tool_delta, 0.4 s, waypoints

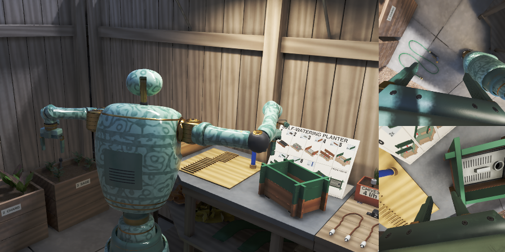R 407 614 1628, 0 100 -1, 48 0 -88, 45. L -736 712 1828, 0 100 0, 96 0 -27, 110. Base. Camera 813, 1 29 96, 100 -3 0

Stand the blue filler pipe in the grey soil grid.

R502400497499500497500 L500500500 B500500500
